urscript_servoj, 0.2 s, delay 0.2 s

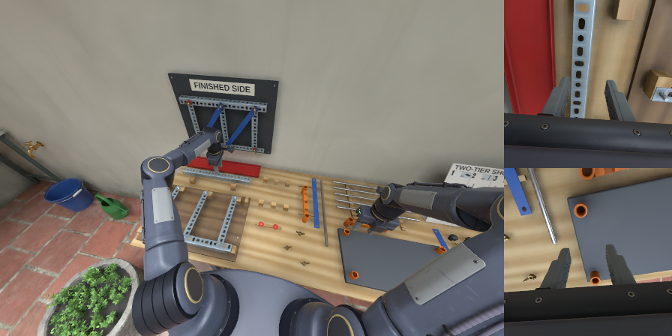R joints 4 23 -19 110 -17 41 -3, 401 -349 960, 0 0 -100, -10 -99 0, 44. L joints 29 71 50 48 -68 81 -79, 642 326 906, -1 0 -100, -100 0 1, 44. Torso joints 580. Base. Camera 53 16 1593, 67 14 -73, 20 -98 0
servoj([0.0748, 0.4099, -0.3270, 1.9229, -0.3005, 0.7196, -0.0517]) # right
rq_move(152) # right
servoj([0.5034, 1.2324, 0.8782, 0.8301, -1.1867, 1.4121, -1.3843]) # left
rq_move(154) # left
set_torso([0.580])
set_base([0.000, 0.000, 0.0000])

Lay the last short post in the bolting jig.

servoj([0.0747, 0.4078, -0.3267, 1.9226, -0.2998, 0.7226, -0.0526]) # right
servoj([0.4837, 1.3002, 0.8716, 0.7536, -1.2176, 1.3843, -1.4103]) # left
set_base([0.000, 0.000, -0.0002])
